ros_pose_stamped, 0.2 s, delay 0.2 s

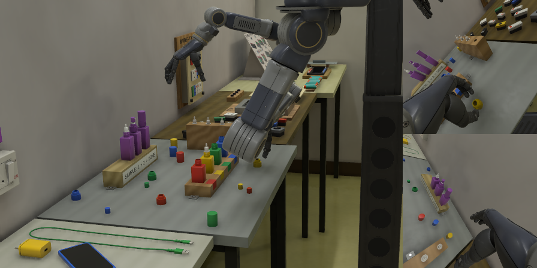R 541 -220 244, 0 0 -100, 88 48 0, 96, tips 15 -12 123, 21 106 124, 4 106 125, -13 107 122, -28 104 102. L 255 -48 45, 0 0 -100, -94 34 0, 36, tips 15 -21 124, 24 -72 125, 6 -72 125, -10 -40 67, -21 -39 59. Base. Camera -116 1641 576, 30 -92 -26, -95 -30 -4
right_pose: {position: {x: 0.5413, y: -0.2201, z: 0.2439}, orientation: {x: 0.511, y: 0.860, z: 0.002, w: 0.001}}
right_gripper: {position: 0.0960}
right_thumb: {thumb_x: 0.0150, thumb_y: -0.0120, thumb_z: 0.1231}
right_index: {index_x: 0.0211, index_y: 0.1056, index_z: 0.1242}
right_middle: {middle_x: 0.0040, middle_y: 0.1063, middle_z: 0.1253}
right_ring: {ring_x: -0.0125, ring_y: 0.1067, ring_z: 0.1216}
right_little: {little_x: -0.0281, little_y: 0.1044, little_z: 0.1022}
left_pose: {position: {x: 0.2553, y: -0.0478, z: 0.0451}, orientation: {x: 0.574, y: -0.819, z: -0.002, w: 0.001}}
left_gripper: {position: 0.0361}
left_thumb: {thumb_x: 0.0152, thumb_y: -0.0211, thumb_z: 0.1241}
left_index: {index_x: 0.0239, index_y: -0.0724, index_z: 0.1251}
left_middle: {middle_x: 0.0064, middle_y: -0.0722, middle_z: 0.1251}
left_ring: {ring_x: -0.0099, ring_y: -0.0400, ring_z: 0.0665}
left_little: {little_x: -0.0215, little_y: -0.0388, little_z: 0.0593}
base: {forward: 0.0000, left: 0.0000, turn_left: 0.000}

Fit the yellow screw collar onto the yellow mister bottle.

right_pose: {position: {x: 0.5412, y: -0.2203, z: 0.2439}, orientation: {x: 0.511, y: 0.860, z: 0.002, w: 0.001}}
left_pose: {position: {x: 0.2558, y: -0.0478, z: 0.0197}, orientation: {x: 0.574, y: -0.819, z: 0.002, w: 0.000}}
left_gripper: {position: 0.0362}
left_thumb: {thumb_x: 0.0152, thumb_y: -0.0210, thumb_z: 0.1241}
left_index: {index_x: 0.0239, index_y: -0.0728, index_z: 0.1251}
left_middle: {middle_x: 0.0061, middle_y: -0.0721, middle_z: 0.1253}
left_ring: {ring_x: -0.0100, ring_y: -0.0400, ring_z: 0.0667}
left_little: {little_x: -0.0207, little_y: -0.0389, little_z: 0.0592}
base: {forward: -0.0002, left: 0.0000, turn_left: 0.000}
